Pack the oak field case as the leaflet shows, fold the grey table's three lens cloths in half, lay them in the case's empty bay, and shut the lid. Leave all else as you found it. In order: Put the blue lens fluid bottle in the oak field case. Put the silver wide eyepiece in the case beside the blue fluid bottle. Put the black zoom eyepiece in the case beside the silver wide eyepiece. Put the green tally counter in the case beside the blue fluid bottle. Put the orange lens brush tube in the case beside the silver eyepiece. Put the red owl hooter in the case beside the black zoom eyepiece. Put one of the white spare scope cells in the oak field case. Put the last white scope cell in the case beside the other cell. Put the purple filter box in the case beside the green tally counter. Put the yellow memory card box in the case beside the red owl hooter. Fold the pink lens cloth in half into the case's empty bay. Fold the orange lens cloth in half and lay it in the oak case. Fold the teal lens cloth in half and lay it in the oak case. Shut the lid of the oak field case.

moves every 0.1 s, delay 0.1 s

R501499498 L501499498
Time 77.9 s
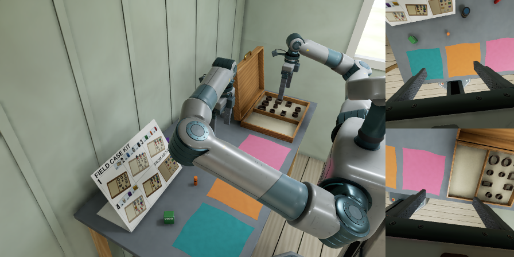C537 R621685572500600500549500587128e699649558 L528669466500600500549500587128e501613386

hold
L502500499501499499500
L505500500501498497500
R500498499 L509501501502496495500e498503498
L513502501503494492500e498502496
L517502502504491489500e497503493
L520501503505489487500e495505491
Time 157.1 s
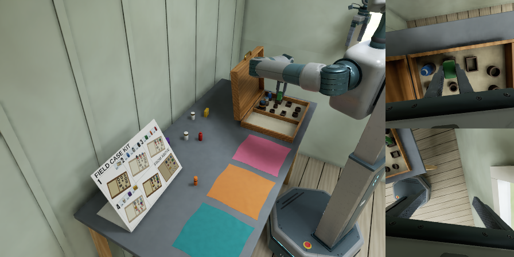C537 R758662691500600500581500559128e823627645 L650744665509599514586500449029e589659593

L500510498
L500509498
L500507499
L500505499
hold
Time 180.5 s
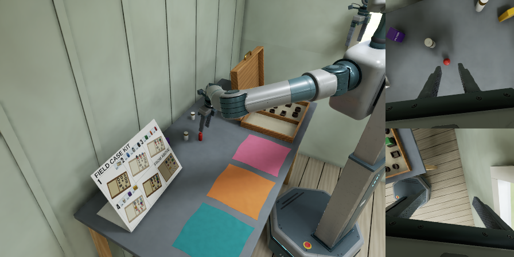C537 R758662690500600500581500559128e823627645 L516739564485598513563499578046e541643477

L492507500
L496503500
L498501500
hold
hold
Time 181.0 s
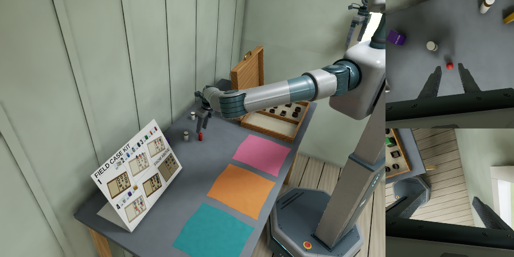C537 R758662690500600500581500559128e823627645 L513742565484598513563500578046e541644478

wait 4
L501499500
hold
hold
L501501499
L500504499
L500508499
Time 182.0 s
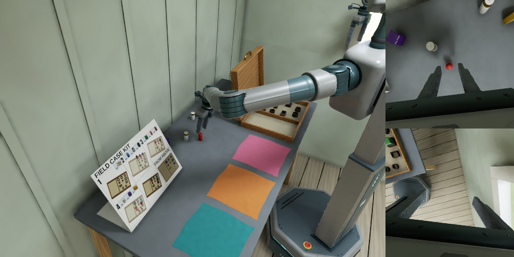C537 R758662690500600500581500559128e823627645 L513742565484598513563500578046e541644479

L499511500500499500496
L499515500
L499518500
L499518499
L499516499
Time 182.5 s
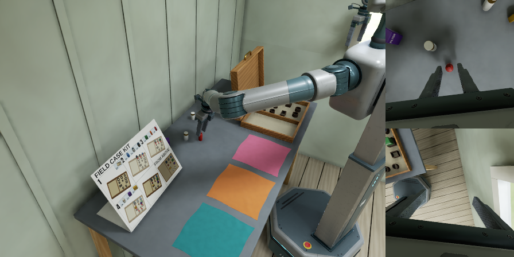C537 R758662690500600500581500559128e823627645 L513748565484598513562500578042e541646481

L500512500
L500509500
hold
hold
hold
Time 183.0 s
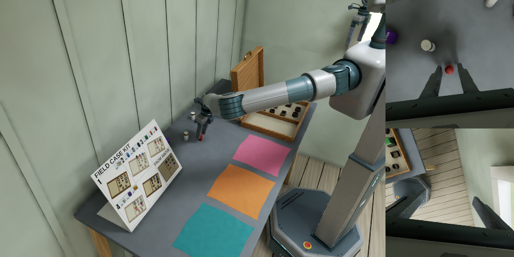C537 R758662690500600500581500559128e823627645 L513752565484598513562500578042e540648482

L500499499500500501496
hold
L500499499500500500496
hold
L501499499500500500496
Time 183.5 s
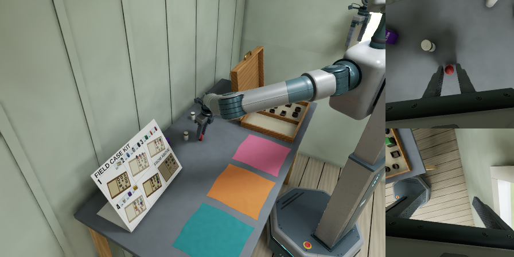C537 R758662690500600500581500559128e823627645 L513752565484598513562500578034e540648482

hold
L501499499500500500496
hold
L500500499501500500496
hold
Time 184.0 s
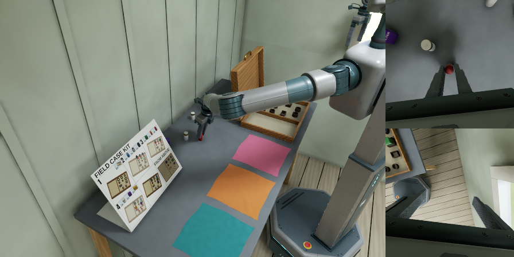C537 R758662690500600500581500559128e823627645 L513752565484598513562500578022e540648482

L500500499500500500496
L500499499500500500500
L500499499500500500496
L501499499500500500505
hold
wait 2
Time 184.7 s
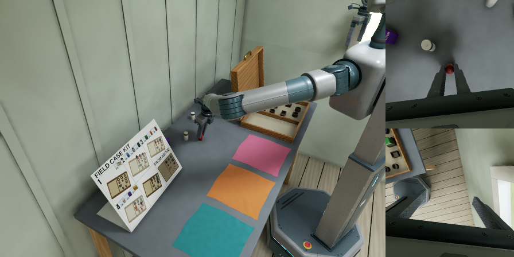C537 R758662690500600500581500559128e823627645 L513752565484598513562500578021e540648482

L500496500
L500491500
L501483500
L502475499
L505466500e500485492
L510459500500501500500
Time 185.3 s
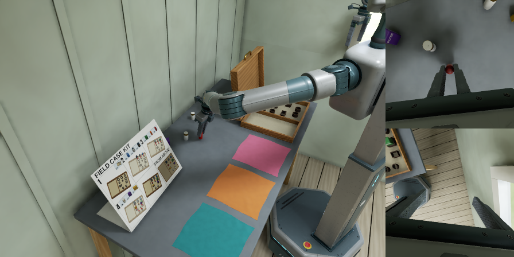C537 R758662690500600500581500559128e823627645 L513748565484598513562500578021e541647481

L522458501500502500500
L536461502500503500500
L550473503500505500500
L558485503500506500500
L563495504500507499500
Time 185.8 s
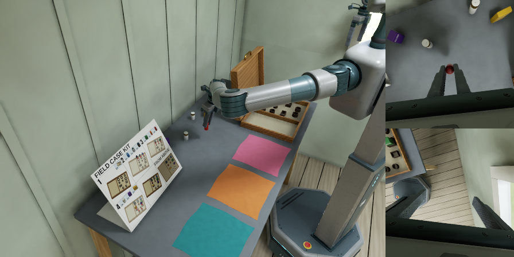C537 R758662690500600500581500559128e823627645 L523733566484598514565500576021e541641476

L565499504500507499500
L565501506500507499500e497505515
L565501508500507499500e495504519
L564500511500507499500
L563500515500507499500
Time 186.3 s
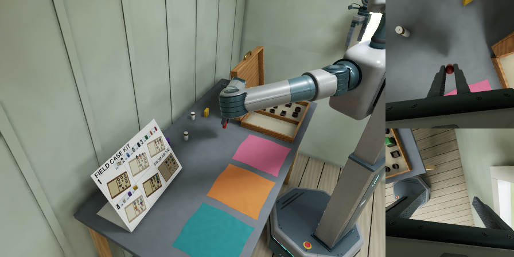C537 R758662690500600500581500559128e823627645 L549732568485598515572500570021e541642478

L562500519499507500500
L560500524500506500500
L558500528500506500500
L556500532500506499500e499514566
L553499536500506499500e502513570
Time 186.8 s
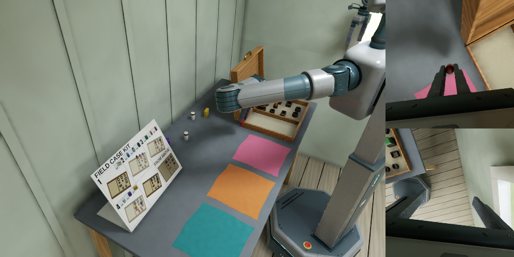C537 R758662691500600500581500559128e822627645 L574732577486598516578500563021e538648496

L550499540500506499500e506511573
L548499542500506500500
L546499545501506500500
L545499546501505500500
L544498546501505499500e522508568
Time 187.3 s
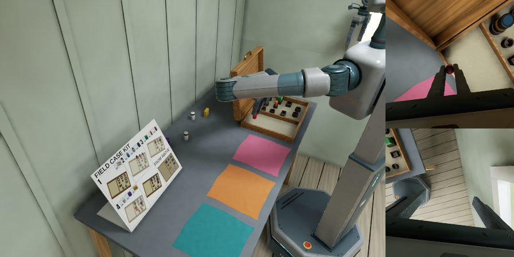C537 R758662691500600500581500559128e823627645 L595732594488598517583501556021e541653526

L544498546501505500500
L544498546501505500500
L544499546501505500500
L542499545500505500500
L539500541500505499500e532502551
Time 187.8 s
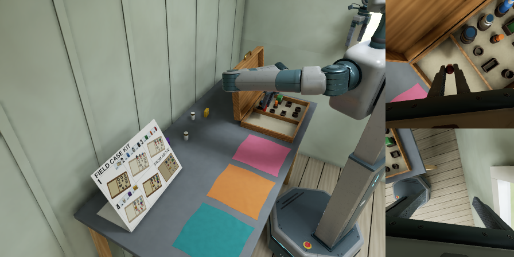C537 R758662691500600500581500559128e823627645 L614732613489598518587500550021e551657553

L536501537501504499500
L530505532501503500500
L525509526501503500500
L518512519
L513513514
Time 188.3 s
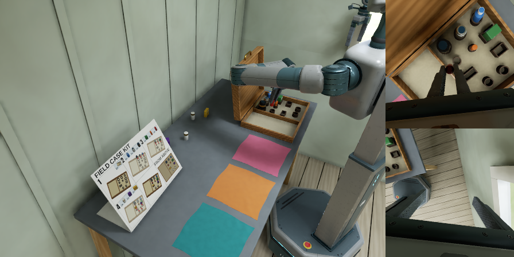C537 R758662691500600500581500559128e823627645 L627733628490598518589500545021e563658571

L508512508
L504509505
hold
hold
hold
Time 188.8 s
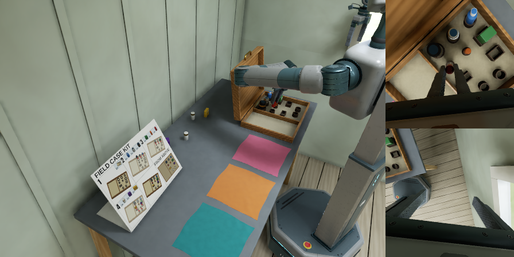C537 R758662691500600500581500559128e823627645 L632738633491598519590500544021e567662574

hold
hold
hold
L499499498
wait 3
L500501499
L500503499
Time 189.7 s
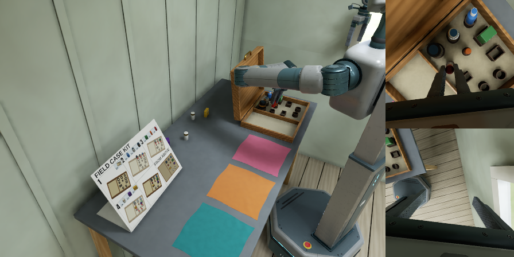C537 R758662691500600500581500559128e823627645 L631738633491598519590500544021e567662574

L500506498
L500508498
L500510498
L500511499
L500511499
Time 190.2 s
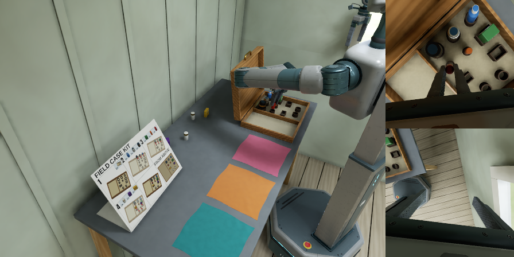C537 R758662691500600500581500559128e823627645 L631741633491598519590500544021e568664573

L500512499
L500512499
L500512499
L500511499
L500510498e502503501
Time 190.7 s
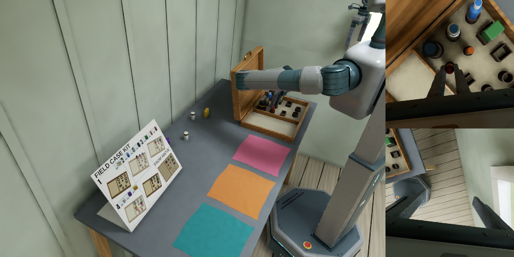C537 R758662691500600500581500559128e823627645 L632747633491598519590500544021e569667573

L500508498
L500506499
hold
hold
hold
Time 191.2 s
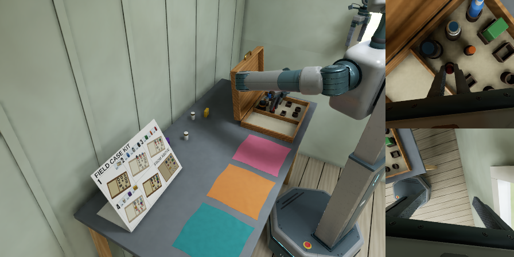C537 R758662691500600500581500559128e823627645 L632750633491598519590500544021e569668573

hold
L499499498500500500513
hold
hold
L500499499
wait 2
L501495499
L501490499
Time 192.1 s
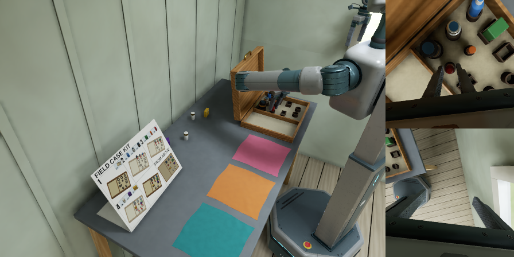C537 R758662691500600500581500559128e823627645 L632750633491598519590500544034e569668573

L501482498
L500474497
L498465494
L494460489500499500500
L482464477500498500500e478477484
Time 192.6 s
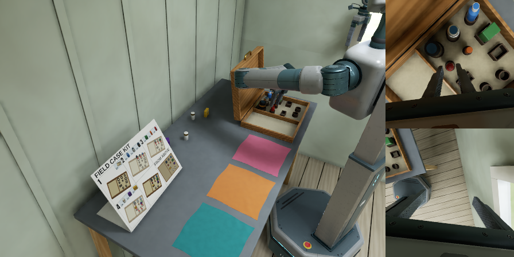C537 R758662691500600500581500559128e823627645 L632741632491598519590500544034e568665573

L470473466500496500503e470479471
L459485456500495500500
L455492452499495500500
L454497450499495500500
L454498451499495500500
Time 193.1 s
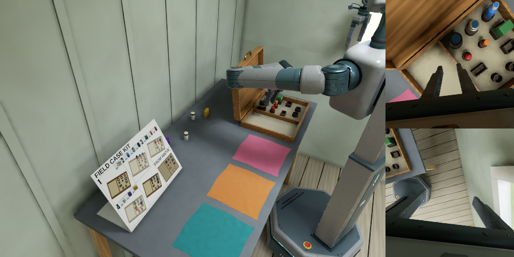C537 R758662690500600500581500559128e823627645 L618732618490598519587500549037e556657561

L454499451500495500500
L454498451500495500500e473490435
L453498451500495500503e476488432
L452498452499494500500e479486431
L451499454499494500500e484488430
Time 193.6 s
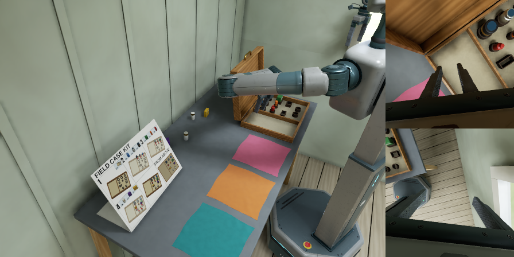C537 R758662691500600500581500559128e823627645 L599732598489598518584499555040e543654534

L449499456499494500500e488487429
L448500458500495500500e492484429
L445500461500495500500
L443500464500494500503
L441500468500494500500
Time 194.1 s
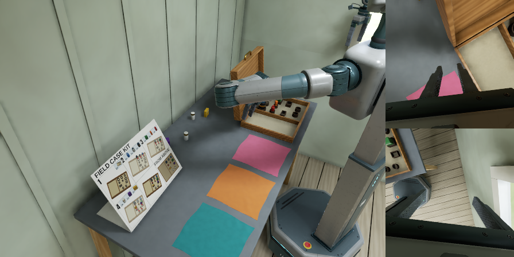C537 R758662691500600500581500559128e823627645 L577732581488598517579499561041e538648504

L439500472500494500500
L438501476500494500500
L436501480500494501500
L435501483500494501503
L434501486500494501500e504492481
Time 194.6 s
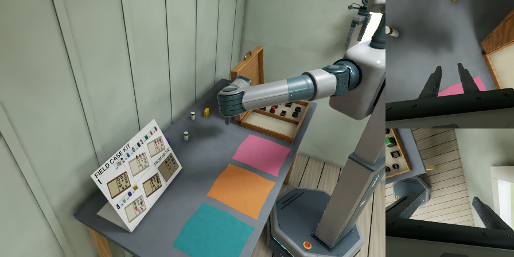C537 R758662690500600500581500559128e823627645 L552732571487598515573499568046e540644483

L434502489500494501500e502493489
L434502490500494501500e501494494
L435502491500494501503
L435502492500494500500
L436503493500494500500
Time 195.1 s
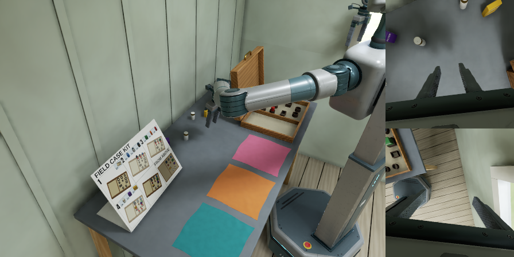C537 R758662690500600500581500559128e823627645 L527733568486598514568500573049e541641477

L440507494500495501500
L446510496500496501500
L455514498
L462516500
L470516501
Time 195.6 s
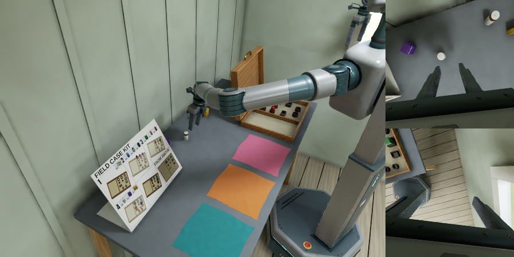C537 R758662690500600500581500559128e823627645 L501737566485598513563499578049e540643481

L477514501
L484510501
L490506501
L495503500
hold
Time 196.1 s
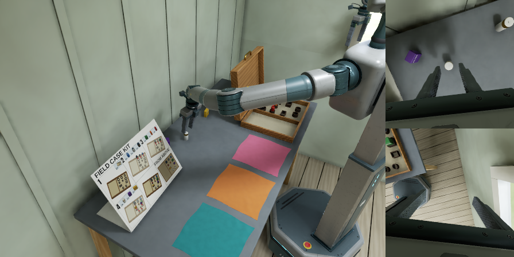C537 R758662690500600500581500559128e823627645 L493743567485598513563500578049e539646487

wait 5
L501499500
hold
hold
L501501499
L500503499
L500507499e499501506
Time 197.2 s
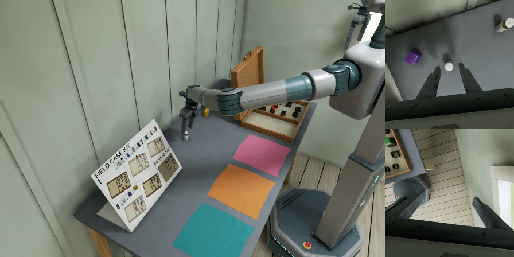C537 R758662690500600500581500559128e823627645 L493743567484598513563500578049e539646487

L499510500500500500496e499502508
L499513500
L498516501501500501495
L499516500
L499514499
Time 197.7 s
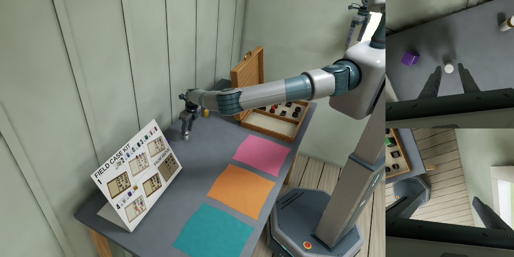C537 R758662690500600500581500559128e823627645 L492748567484598513563500578044e539647489

L499510499
L499508499
hold
hold
hold
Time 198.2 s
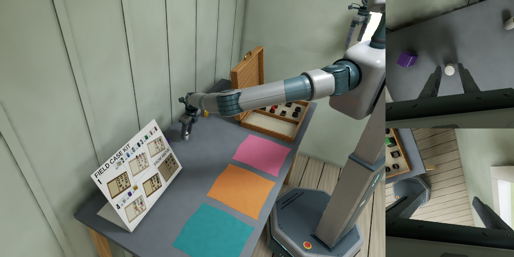C537 R758662690500600500581500559128e823627645 L492752567484598513563500578044e539650490

L501499499500499500496
hold
L501499499500500500496
hold
L500499500500500500496
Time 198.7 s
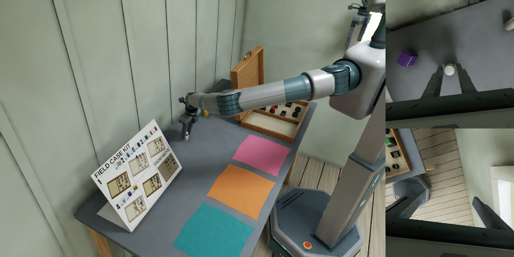C537 R758662690500600500581500559128e823627645 L492752567484598513563500578036e539650490

hold
L500499500500500500496
hold
L501499499500500500496
hold
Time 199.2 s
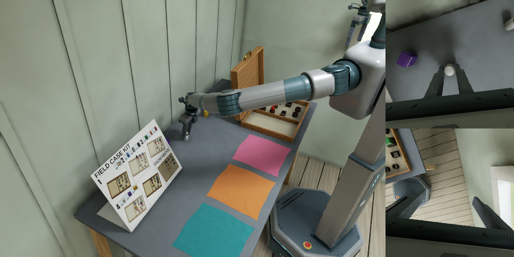C537 R758662690500600500581500559128e823627645 L492752567484598513563500578025e539650491

L501499499500500500496
hold
L500499499500500500496
L500499499500500500505
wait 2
L501495499
L501490499
L501482499
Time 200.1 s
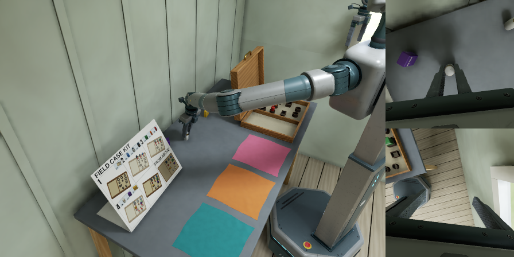C537 R758662690500600500581500559128e823627645 L492752567484598513563500578024e539650491

L502474499
L505464498
L511457498500501500500
L524456499500502500500
L539462500500503500500e502483481
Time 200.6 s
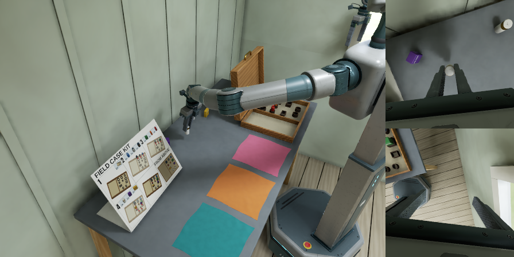C537 R758662690500600500581500559128e823627645 L494739567484598513563500578024e539645486

L553474501500505500500e503487481
L561487501500506499500e503492484
L566496502500506499500e503497487
L567500502500506499500
L568501502500506499500
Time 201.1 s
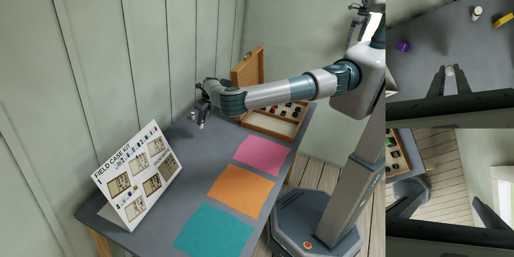C537 R758662690500600500581500559128e823627645 L513731567484598514568501574024e541640478

L567501502500507499500
L567501502500507499500
L567500503500507499500
L568501505500506499500
L567500508500506499500e495506521
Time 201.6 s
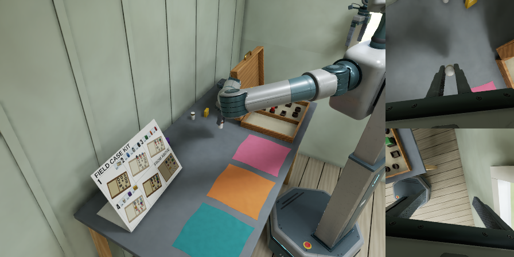C537 R758662690500600500581500559128e823627645 L543732569485598516575500566024e541642477

L566500511500507500500e494508530
L565500513500507500500e493508536
L565499516500507500500
L564499518500507499500
L563499522500508499500
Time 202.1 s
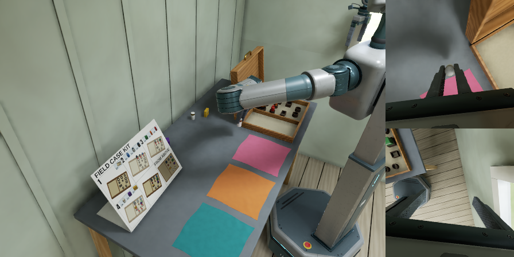C537 R758662691500600500581500559128e822627645 L570732574487598517581501559024e539645489

L562499524500508499500
L561499527500508500500e503517570
L560499530500508500500e507517574
L558499532500508500500e512515577
L557499534500508499500e517514576
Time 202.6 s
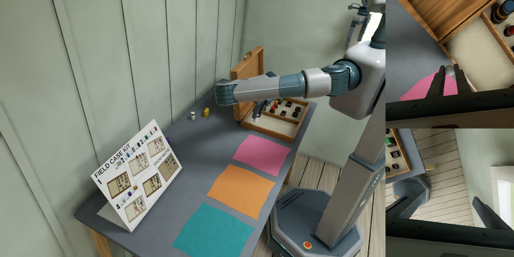C537 R758662691500600500581500559128e823627645 L596732585489598518587501550024e539652515

L556498535500508499500e522513575
L556498535501508499500e527511573
L556498535501508500500
L556498535501508500500
L556498535500508500500
